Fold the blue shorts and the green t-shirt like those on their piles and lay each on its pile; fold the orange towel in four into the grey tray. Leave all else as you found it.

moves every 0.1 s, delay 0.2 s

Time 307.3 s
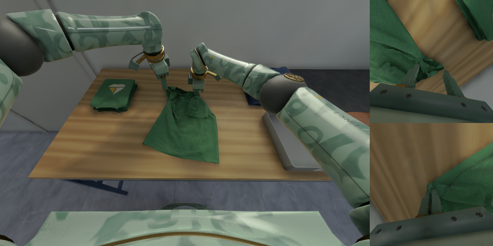C555 R515612377500598521500521402004e559550308 L474588367500598519452484586059e424522305 E500555

hold
hold
L503508503499506501497
L506516507499512502493
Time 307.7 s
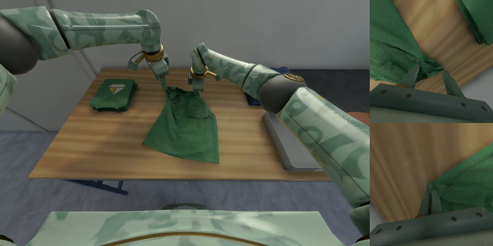C555 R515612377500598521500521402004e559550308 L473587366500598518450485585059e423522305 E500555

L508521508499514503500e515514504
L508520508499514502496
L507519507499515502500
L507520507500515502496
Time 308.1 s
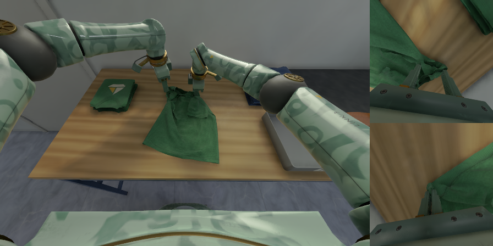C555 R515612377500598521500521402004e559550307 L476594369500599516465485592049e427526307 E500555

L508520508500514502500
L507519507500513502500
L504517504500508502500
L502514502500503501500
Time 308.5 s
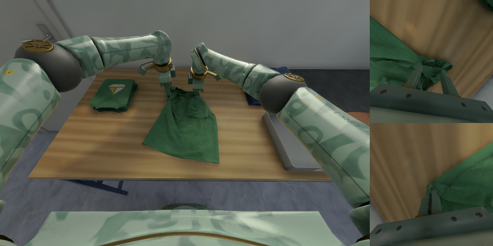C555 R515612377500598521500521402004e559550308 L479603372500599514486486598044e434534308 E500555

L501513500
L501512500
L501513499
L501512499
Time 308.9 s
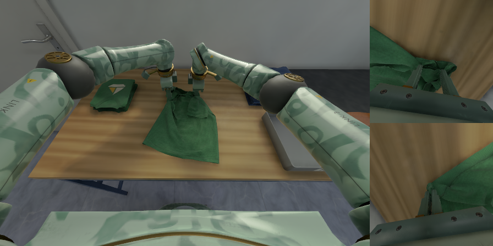C555 R515612377500598521500521402004e559550308 L480609373500599514491486599044e438539308 E500555

L500508500
hold
hold
L500500499500500500490
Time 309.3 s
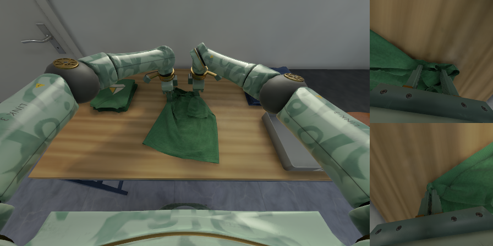C555 R515612377500598521500521402004e559550308 L480614373500599514491486599045e440542308 E500555

L500500499500500500490
L500500500501500500504
hold
hold
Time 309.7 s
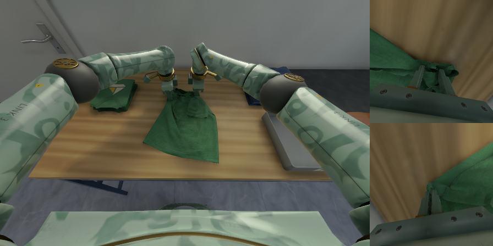C555 R515612377500598521500521402004e559550308 L480614373500599514491486599035e440542308 E500555

hold
L500500500500500500490
L500500500500500500490
L500500499500500500497
L500500499500500500504
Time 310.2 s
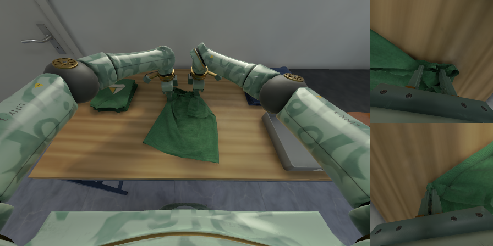C555 R515612377500598521500521402004e559550308 L480613373500599514491486599034e439542308 E500555

hold
L500500500500500500490
L500500500500500500490
L500500499500500500497
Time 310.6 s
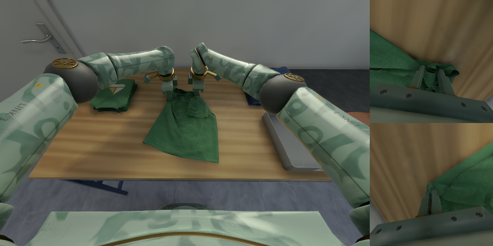C555 R515612377500598521500521402004e559550308 L480614373500599514491486599033e439542308 E500555

L500500499500500500504
L500500500
hold
hold
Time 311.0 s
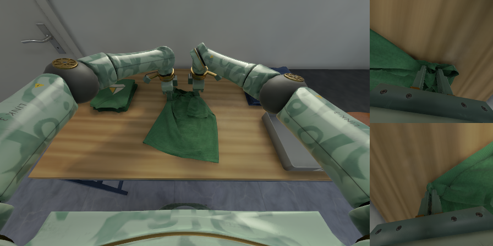C555 R515612377500598521500521402004e559550308 L480614373500599514491486599027e439542308 E500555

L500500500500500500490
L500500500500500500490
L500500499500500500497
L500500499500500500504
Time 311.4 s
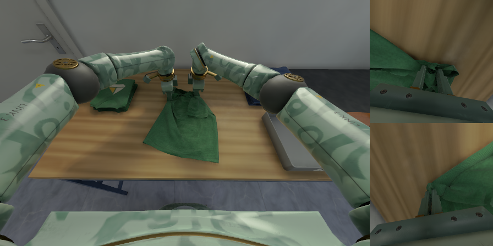C555 R515612377500598521500521402004e559550308 L480614373500599514491486599023e439542308 E500555

hold
L500500500500500500490
L500500500500500500490
L500500500500500500490
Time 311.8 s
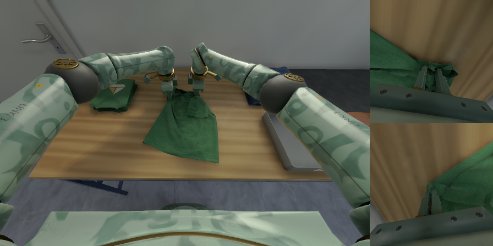C555 R515612377500598521500521402004e559550308 L480614373500599514491486599022e439542308 E500555

L500500499501500500503
hold
L500500500500500500500
hold
